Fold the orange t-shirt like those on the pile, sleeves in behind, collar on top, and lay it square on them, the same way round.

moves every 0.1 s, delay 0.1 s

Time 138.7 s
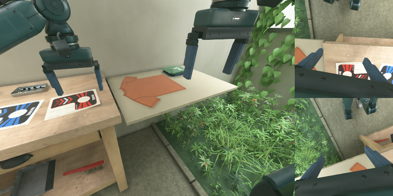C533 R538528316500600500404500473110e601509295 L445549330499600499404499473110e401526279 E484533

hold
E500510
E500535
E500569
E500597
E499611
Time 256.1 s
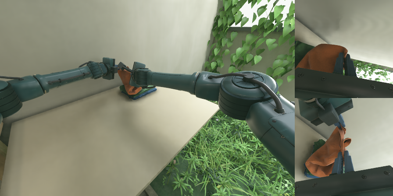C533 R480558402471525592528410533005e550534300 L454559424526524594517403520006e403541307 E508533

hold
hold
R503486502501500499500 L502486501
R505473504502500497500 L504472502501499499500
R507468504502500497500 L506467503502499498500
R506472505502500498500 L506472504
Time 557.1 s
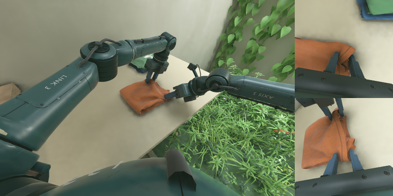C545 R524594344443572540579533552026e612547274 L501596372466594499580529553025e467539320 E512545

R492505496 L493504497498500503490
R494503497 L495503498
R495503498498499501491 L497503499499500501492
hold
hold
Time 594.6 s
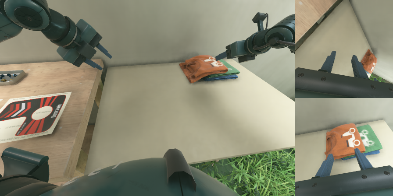C545 R588559369497567575599491511058e621533261 L460553345529579554566442549044e379533287 E512545

R526500483499505500500 B500500525
R526500482499505500500 B500500525
R525499482500505500500 B500500526
R524500482500505500500 B500500526
R524500482500505500500e508499478 B500500525
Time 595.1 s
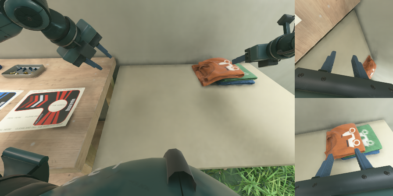C545 R602559359504567574600491502058e627534250 L460553345529579554566442549044e379533287 E512545

R524500481500505500500 B500500525
R524500480500505500500 B500500525
R523501480500505500500 B500500525
R523500480500505499500 B500500525
R522500480499506499500 B500500525
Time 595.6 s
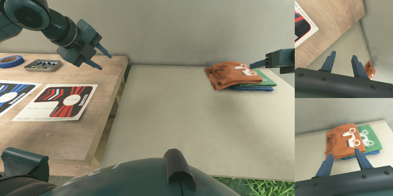C545 R615559349511566574599492492058e631535238 L460553345529579554566442549044e379533287 E512545

R521500479499505500500 B500500525
R521499479500505500500 B500500525
R521500479500505500500 L500500500 B500500524
R520500479500505500500 B500500524
R518500479500505500500 B500500523
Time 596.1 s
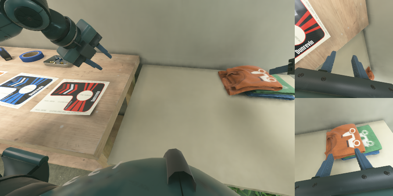C545 R628559336520567572598491482058e633537225 L460553345529579554566442549044e378533286 E512545

R518500479500505500500 B500500523
R518500479500504500500 B500500523
R517500479500504500500 B500500523
R516500479500504500500 B500500522
R516500479500505500500 B500500521
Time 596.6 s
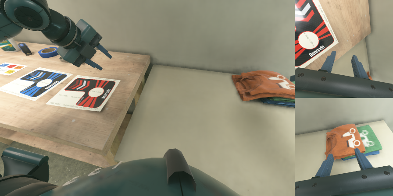C545 R636559326525567570596491474058e633539215 L460553345529579554566442549044e379533287 E512545

R515500479500505500500 B500500521
R514500480500504500500 B500500521
R513500480499504500500 B500500520
R513500480499504500500 B500500520
R513499481500504500500 B500500519
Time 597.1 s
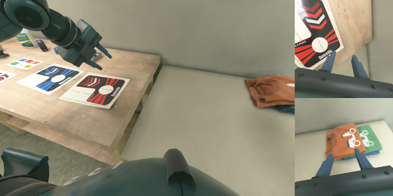C545 R644559314530567568594491467058e631541204 L460553345529579554566442549044e379533287 E512545

R512500481500504500500 B500500519
R511500481500503500500e494506485 B500500518
R511500482500503500500e495507486 B500500518
R510500483500504500500 B500500517
R509500483500504500500 B500500516
